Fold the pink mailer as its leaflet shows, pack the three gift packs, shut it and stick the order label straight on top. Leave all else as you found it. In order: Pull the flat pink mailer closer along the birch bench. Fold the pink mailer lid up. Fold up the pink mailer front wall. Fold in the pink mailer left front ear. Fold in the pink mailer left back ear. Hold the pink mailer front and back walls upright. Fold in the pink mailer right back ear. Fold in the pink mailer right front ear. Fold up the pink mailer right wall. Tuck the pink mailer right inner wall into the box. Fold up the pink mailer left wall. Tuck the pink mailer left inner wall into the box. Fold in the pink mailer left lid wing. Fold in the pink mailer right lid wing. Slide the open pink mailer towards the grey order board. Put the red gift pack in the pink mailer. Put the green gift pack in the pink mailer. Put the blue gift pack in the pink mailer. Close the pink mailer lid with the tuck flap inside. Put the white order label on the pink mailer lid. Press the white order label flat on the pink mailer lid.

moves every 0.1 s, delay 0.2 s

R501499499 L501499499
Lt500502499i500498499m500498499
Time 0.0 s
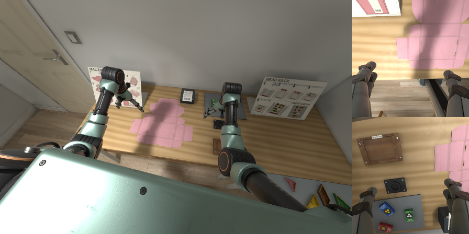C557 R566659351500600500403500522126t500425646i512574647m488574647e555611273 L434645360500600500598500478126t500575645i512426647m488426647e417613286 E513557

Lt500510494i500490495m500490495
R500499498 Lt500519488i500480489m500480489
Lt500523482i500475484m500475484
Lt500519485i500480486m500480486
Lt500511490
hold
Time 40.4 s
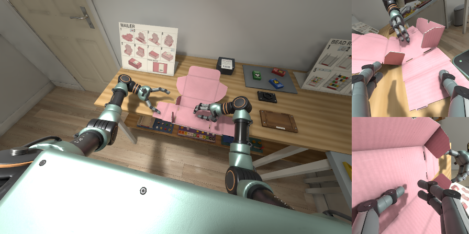C557 R535646350427564525444424532025t500480644i512522647m488522647e562621259 L483640368589539476460545420126t500574645i512427646m488427646e431607303 E513557

L504506497483497498500t500520485i500479487
L505508498483497499500t500514489
L507508498483497500500m500496497
L509509498483497500500
L512509497484498499500
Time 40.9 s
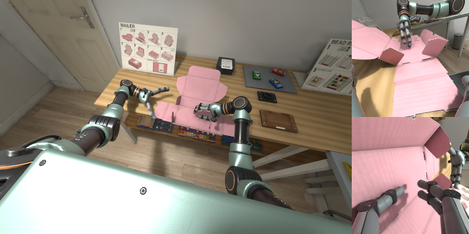C557 R535646350427564525444424532025t500480644i512522647m488522647e562621259 L484643366592527472466518408126t500601627i512398629m488398629e434605306 E513557

L517509496487500500500
L523508494492501500500
L526507494496502500500
L527505494499502501500
L527503494
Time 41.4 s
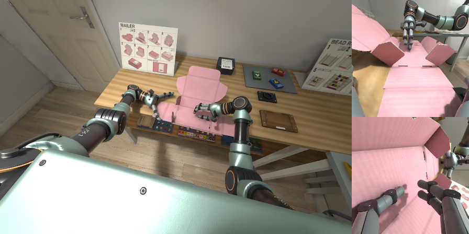C557 R535646350427564525444424532025t500480644i512522647m488522647e562621259 L494648363592520467466500406126t500602626i512398629m488398628e441601311 E513557

L526503492
L524501490500499500500
Rt500463503 L521501487500496500500
L516501489500493500500
L512500492500491499500
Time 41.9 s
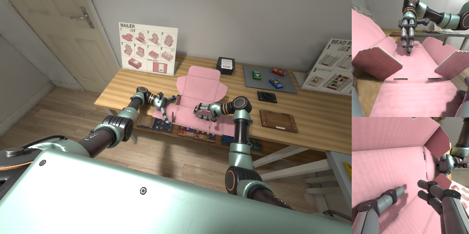C557 R535646350427564525444424532025t500480644i512522647m488522647e562621259 L506649358592521468467500405126t500602626i512397628m488398628e445610302 E513557

L507499497500493499500
hold
Li500502501
hold
Li500506504m500505503
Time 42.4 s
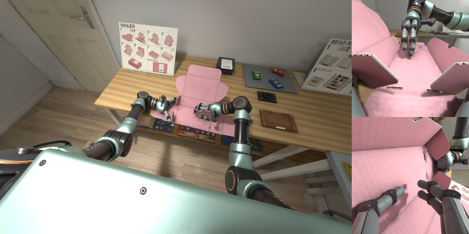C557 R535646350427564525444424532025t500480644i512522647m488522647e562621259 L509649356595520476476500403126t500603625i512397628m488398628e445616294 E513557

L500500500i500499500m500513509
Li500499499m500513508
Rt500464503 L499500499i500498499m500512508
L498499499m500509506
L497499499m500513508
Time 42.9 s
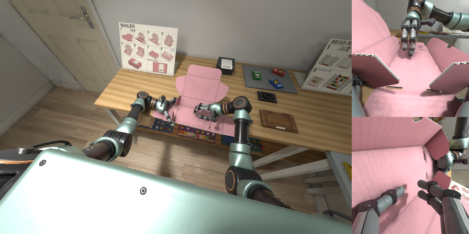C557 R535646350427564525444424532024t500480644i512522647m488522647e562621259 L509648356595520477476500403126t500602625i512398629m488410637e444616294 E513557

Lm500513508
Rt500463503 L498500499m500513506
L498500499t500496503i500503502m500503501
L498500498t500488509i500509507m500510504
L498500498t500480513i500516511m500518506
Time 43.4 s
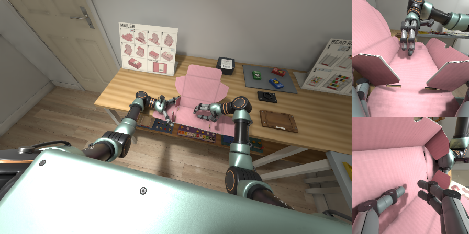C557 R535646350427564525444424532024t500481643i512522647m488522647e562621259 L507648356595520477476500403126t500602626i512398629m488421644e443617293 E513557

Lt500480511i500516510m500521506
Lt500480510i500517509m500524507
Lt500478511i500521508m500529507
Lt500482509m500527506
Rt500462503 Lt500484507i500514504m500527505
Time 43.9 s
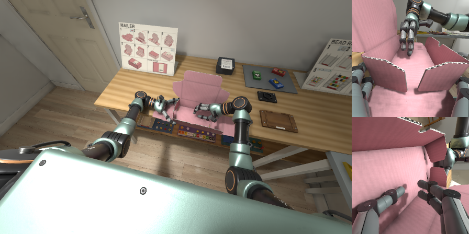C557 R535646350427564525444424532024t500481643i512522647m488522647e562621259 L506647355595520476476501403126t500580639i512421643m488430647e442617293 E513557

Lt500481507i500513504m500532502
Lt500479508i500512505m500534502
Lt500478508i500513505m500535501
R502513497t500482505i500495500m500495500 Lt500478507
R502504498498501500500t500503504i500489500m500489500 Lt500479507
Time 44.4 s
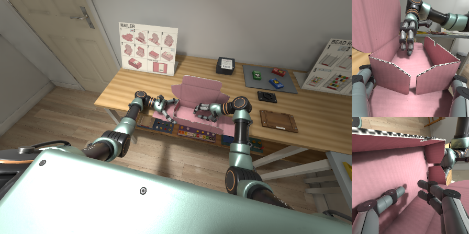C557 R535646350427564525444424532024t500481643i512522647m488522647e562621259 L506647355595520475475501403126t500579642i512431647m488432647e442616294 E513557

R506493498499502500500t500501501i500495499m500495499 Lt500479507
R520488494503499502500t500513496i500488496m500488496 Lt500480507m500532502
R537488488508496504500t500526488i500481492m500481492 L501502497500498501500t500481507i500510502m500530502
R550494484509495505500t500526488i500480492m500480492 L501502496500497501500t500483507i500509503m500529503
R556498484508495504500t500496504i500502503m500502503 L500501495499496501500t500484506i500508502
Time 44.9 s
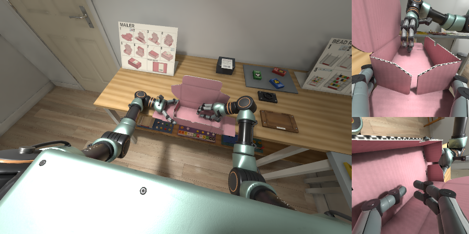C557 R543642347426562526445422529000t500492641i512508644m488508644e569621256 L506647355595520476476501403126t500581641i512433648m488434646e442617291 E513557

R557501486506497503500t500491505i500506503m500506503 L499502494499496501500t500484506i500507502m500528502
R556503491t500490505i500507503m500507503 L498502495500496500500t500484506
R554505499501501501500t500495503i500504502m500504502 L498502496
R552505510501501500500 Lt500484507m500526503
R539505526 Lt500485507i500506502
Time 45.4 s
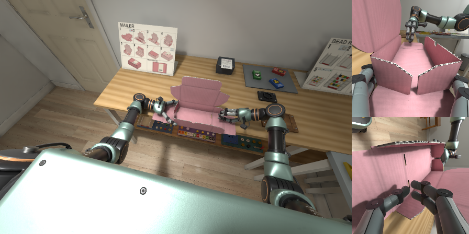C557 R572643343422556528448417520004t500489645i512510646m488510646e593617251 L506647353596520481481501402126t500583641i512433648m488434647e439620287 E513557

R522504539500501499500 Lm500525503
R498503542499501496500
R476502537499500493500 Lt500483507i500507502m500527503
R473500524499499493500 Lt500481507i500509502m500528502
R486499510
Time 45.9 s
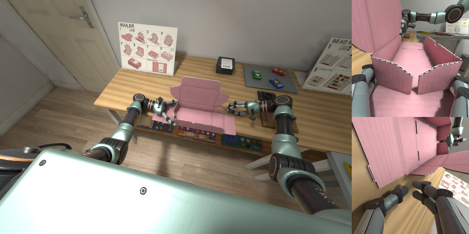C557 R579646360424559528445419520005t500488646i512511647m488511647e593606270 L506647353596520481481500402126t500584640i512434648m488435647e439620286 E513557

hold
hold
Lt500483507i500508502
Lt500484507i500507502m500527503
Lt500485507m500526503
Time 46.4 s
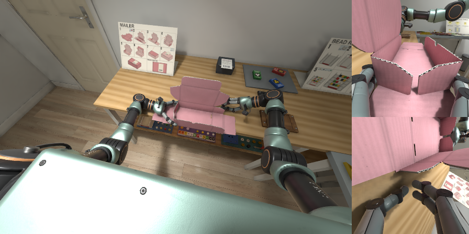C557 R576646363426561527442421520005t500488646i512511647m488511647e590605272 L506647353596520482481501402126t500584640i512434648m488435647e439620286 E513557

R498499499 Li500506502
Lt500484507
Lt500483507i500508502m500527502
Lt500481507i500510502m500529502
Li500511503
R497499496
R490499486500499500500 Lt500483507i500509502
R483500477 Li500508502
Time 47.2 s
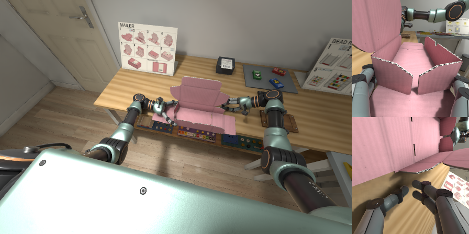C557 R575645362426561528442421520005t500488646i512511647m488511647e590606271 L506647353596520482481501402126t500584640i512435648m488435647e439620286 E513557

R483500470
R484500470501500500500 Lt500484507i500507502m500527503
R478500473500501500500 Li500506502
R471500480 Lm500526503
R466500490500501501500
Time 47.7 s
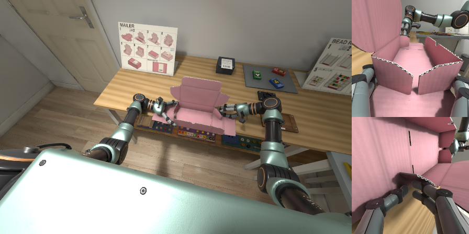C557 R566646349427562528441422520005t500488646i512510647m488511647e586617257 L506647353596520481480501402126t500584640i512435648m488436647e439619286 E513557

R466500499 Lt500482507i500508502m500527502
R469499508
R476499512500501500500 Li500509502m500529502
R490499507m500503501
R508500498500500500500m500503501
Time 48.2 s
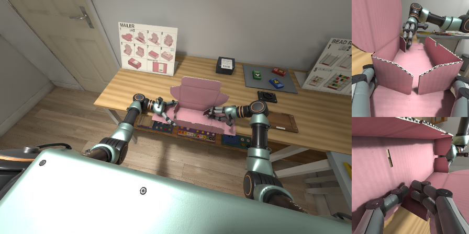C557 R551646349427561529442421521004t500488646i512510647m488509646e575621255 L506647353596520482481501402126t500584640i512435649m488436647e440620286 E513557

R533500489500499500500 Lt500483507i500506501m500527502
R553500483500498500500
R561499481 Lt500484507i500505501m500525502
R555498477501499502500m500499500 L500501499i500504501m500524502
R536497461501499504500 Lt500485507i500503501
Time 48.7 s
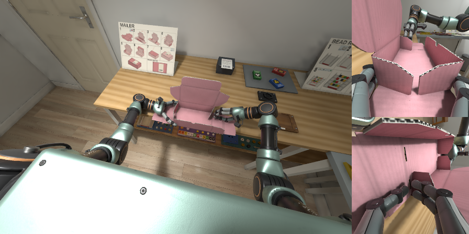C557 R569646344426562528442421520005t500488646i512511647m488511647e589618252 L506647353596520482481501402126t500585639i512435648m488436647e439620286 E513557

R515497446501498506500 Li500502501m500523502
R499498438500499505500 Lt500485507m500522502
R485500442499501501500 Lt500484507
R468501458498503497500 Lt500484507i500505501m500524502
R461500477497504495500 Lt500483507i500507502m500526503
